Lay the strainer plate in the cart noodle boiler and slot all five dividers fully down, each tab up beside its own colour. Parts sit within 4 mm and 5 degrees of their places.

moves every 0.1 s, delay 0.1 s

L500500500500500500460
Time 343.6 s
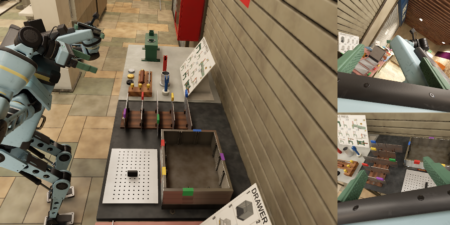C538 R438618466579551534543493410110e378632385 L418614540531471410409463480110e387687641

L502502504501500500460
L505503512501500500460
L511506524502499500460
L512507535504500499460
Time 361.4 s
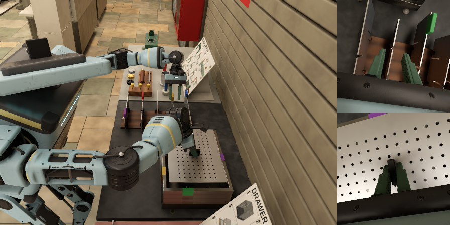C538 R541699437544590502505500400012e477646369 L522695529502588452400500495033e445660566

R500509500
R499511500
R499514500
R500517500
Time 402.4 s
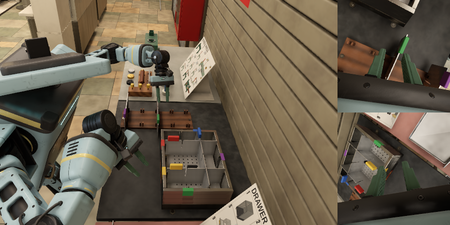C538 R490666386553585502443538427033e450635310 L505690516509588454402500481033e430655574

L491514515500510500500
L493511511500507500500
L496507507500505500500
hold
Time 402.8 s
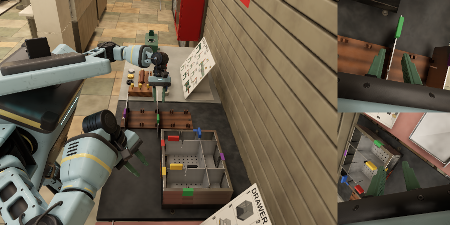C538 R490666386553585502443538427033e450635310 L501696522503588453400501495033e427655575

hold
L500502500501500500497
L500509502501500500497
L499518504
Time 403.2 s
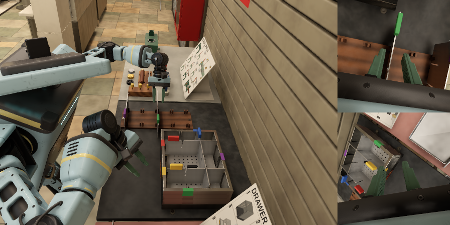C538 R490666386553585502443538427033e450635310 L501697522503589454400501496030e427655575

L500528506
L500534506
L500533504
L500527502
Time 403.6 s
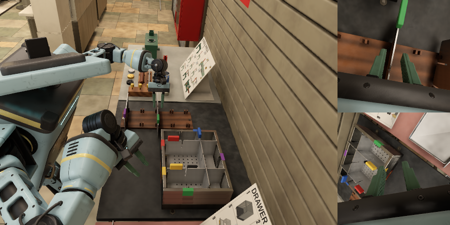C538 R490666386553585502443538427033e450635310 L501709524502589454400501496030e426658575

L500518501
L500512500
L500507500
L500502500
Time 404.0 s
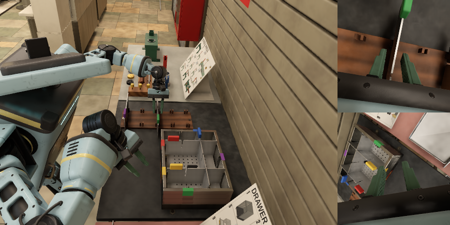C538 R490666386553585502443538427033e450635310 L501717525502589454400501496030e426659574

hold
L500499500500500501470
hold
L500500500500500500500
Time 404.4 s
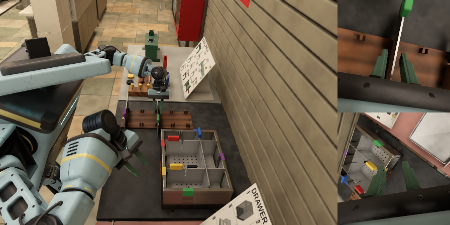C538 R490666386553585502443538427033e450635310 L501717525502589454400500496010e427659574

hold
hold
hold
L500500500500500500514
hold
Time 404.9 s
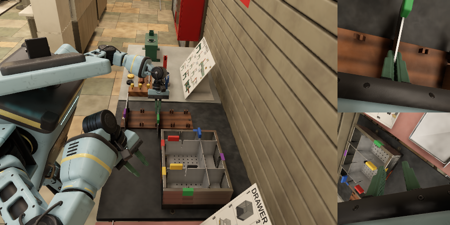C538 R490666386553585502443538427033e450635310 L501717525502589454400500496004e426659574

hold
hold
L500495500500500500516
L500486500
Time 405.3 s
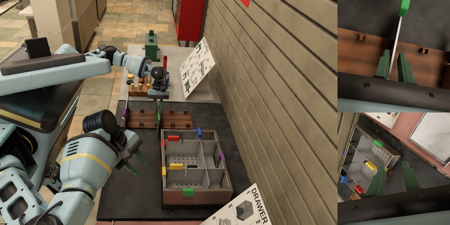C538 R490666386553585502443538427033e450635310 L501716525502589454400500496031e426659574

L500474500
L500464500
L500462497
L500467492e503492500
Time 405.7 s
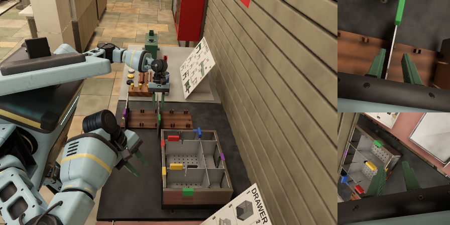C538 R490666386553585502443538427033e450634310 L501702524502589454400500496033e426656575

L501477489
L501488487500499500500
L500496489
L500499495
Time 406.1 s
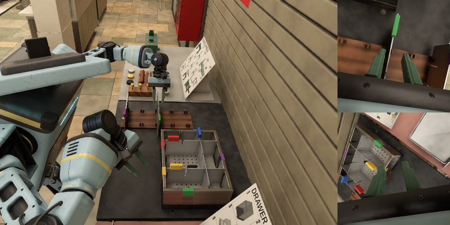C538 R490667386553585502443538427033e450634310 L501696519503589454400500495033e428655574

hold
hold
L501509503499500500497
L502519506499500501497
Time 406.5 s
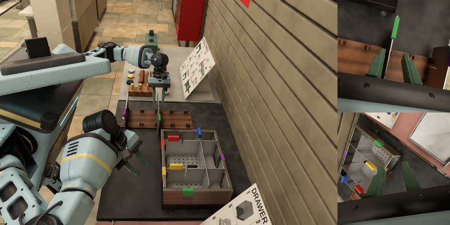C538 R490666386553585502443538427033e450634310 L501697520503588453400501495031e428655574

L502529508
L502535509
L502533506499501500500
L501527503
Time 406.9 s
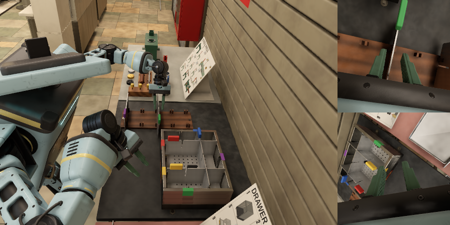C538 R490666386553585502443538427033e450634310 L502711523502588452400499496030e428658574

L500519501
L500512500
L501506500
hold
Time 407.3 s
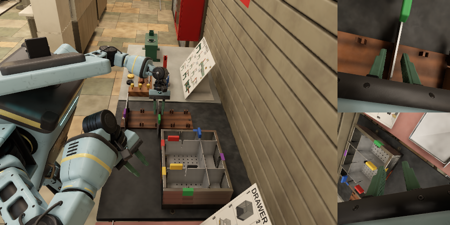C538 R490666386553585502443538427033e450634310 L502717523501588452400499496030e428660574

L500500500
L500500500500500500470
hold
hold
hold
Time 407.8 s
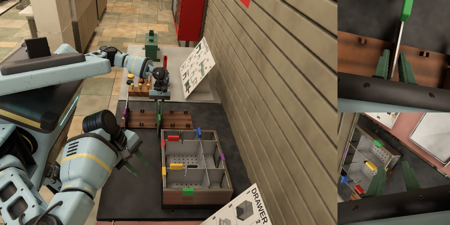C538 R490666386553585502443538427033e450634310 L502717523501588452400499496005e428660574

hold
hold
hold
hold
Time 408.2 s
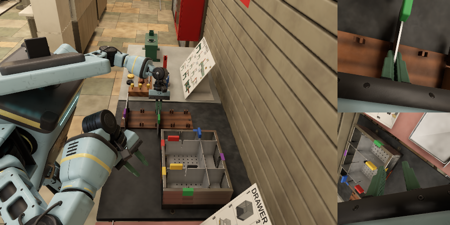C538 R489666386553585502443538427033e450634310 L501717523500588452400498496003e428660574

L503490500
L502478500
L502463500
L502453500
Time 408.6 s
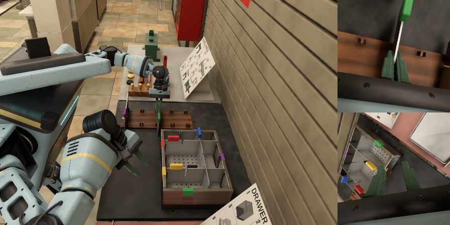C538 R490666386553585502443537427033e450634310 L502711523500588452400498496003e428658574

L500448500501500499500
L500447499
L501447495
L503451488e515493495
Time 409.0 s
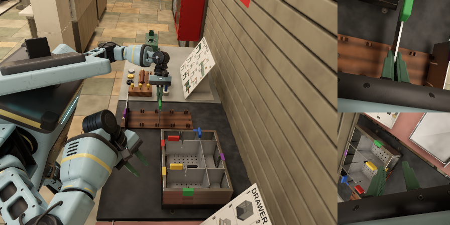C538 R490666386553585502443538427033e450634310 L502689523502588453400500495003e430654574

L507462475
L511473462
L514486453
L515496451500500499500
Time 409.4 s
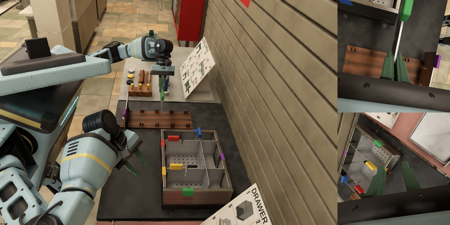C538 R490666386553585502443537427033e450635310 L506674510501588453400499496003e443655568

L515500450
L514500450
L515500449
L515500450499500499500
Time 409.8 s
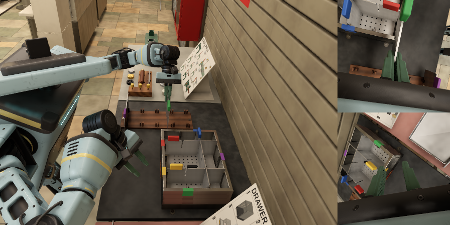C538 R490666386553585502443537427033e450635310 L513674488502588453400500496003e458658556

L515500450
L514500450
L514500451500500499500
L515500450
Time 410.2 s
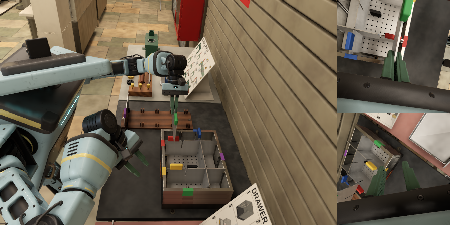C538 R490666386553585502443537427033e450635310 L519674466502588453400500496003e471659540

L515500450
L514500451500500499500
L514500452
L514500455
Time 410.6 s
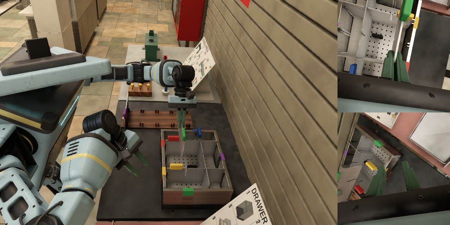C538 R490666386553585502443537427033e450635310 L526674444503588453400501496003e480657522

L511505462
L508511473
L505514487
L502513497
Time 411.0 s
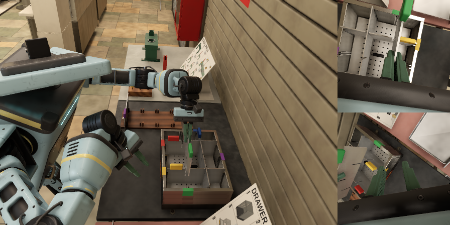C538 R490666386553585502443538427033e450635310 L531678429503588453400502496003e483657511

L500508500
hold
hold
L499500499
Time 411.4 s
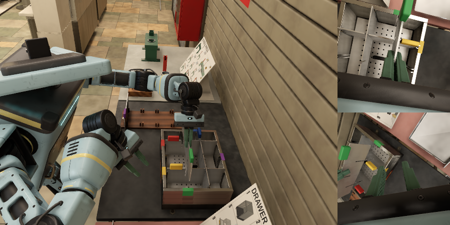C538 R490666386553585502443538427033e450635310 L531681429504588453400502496003e482658511

L498502497500500501500
L499506497501500501500
L500509499503500501500
L500509500
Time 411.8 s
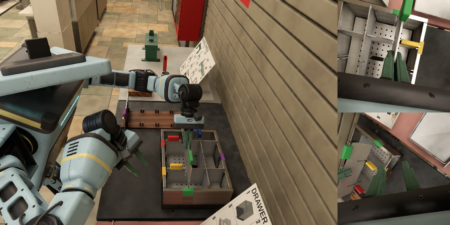C538 R490666386553585502443538427033e450635310 L531684428502589455400501496003e483659510

L500508500502500500500
L500508500
L500507500
L500507500
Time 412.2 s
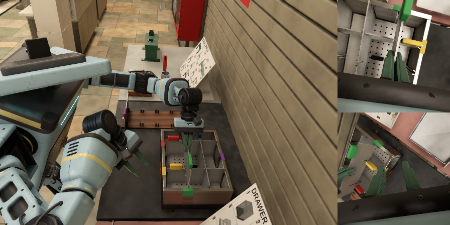C538 R490666386553585502443538427033e450635310 L531687428502590456400501496003e482660509

L500506500
L500504499
L500502499
L500502499499500500500
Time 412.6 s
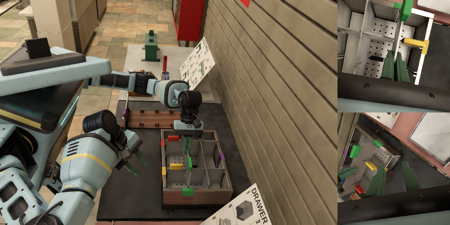C538 R490666386553585502443538427033e450635310 L531689427502590456400501496003e482661509

L500504500498500500500
L500505502498500500500
L499506502498500500500
L499508501
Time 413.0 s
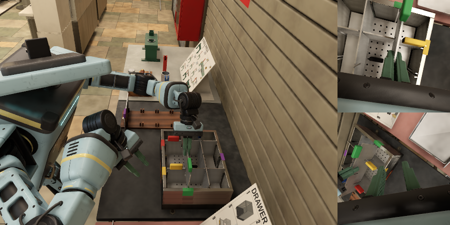C538 R490666386553585502443538427033e450635310 L531692428502588453400500496003e481663511

L500510500
L500512500
L500513500
L500513500
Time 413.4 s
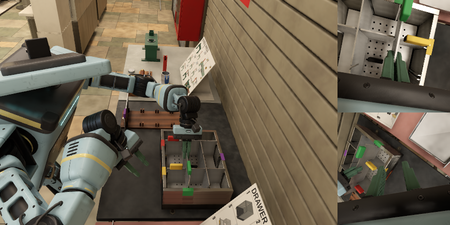C538 R490666386553585502443538427033e450635310 L531697428502588453400500496003e481666511

L500513501
L500514501
L500514500
L500511500
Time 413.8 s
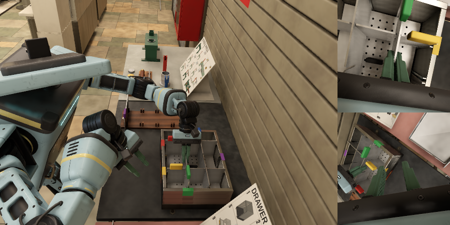C538 R490666386553585502443538427033e450635310 L531704428502588453400500496003e480669511

L500508500
L500506500
L500504500
hold
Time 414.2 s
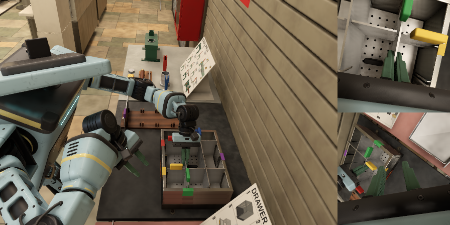C538 R490666386553585502443538427033e450635310 L531707428502588453400500496003e479671511

hold
hold
L500500500500500500514
hold
hold
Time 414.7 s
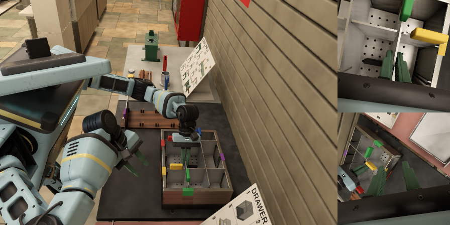C538 R490666386553585502443538427033e450635310 L531707428502588453400500496017e479671511

hold
L500495500500500500516
L500485500
L500472500
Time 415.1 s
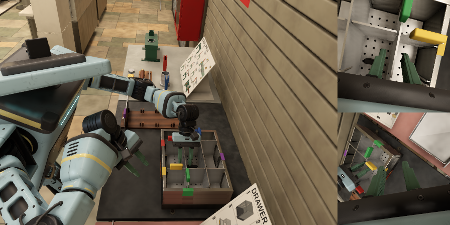C538 R490666386553585502443538427033e450635310 L531704428502588453400501496033e480669511

L499461501
L494459508
L485466522
L476480534501500500500
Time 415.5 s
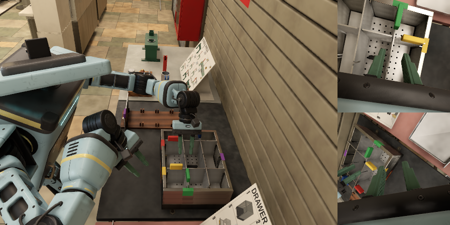C538 R490666386553585502443538427033e450635310 L528688432502588453400501496033e480663516

L472491541
L469499544
L469501544
L469501544
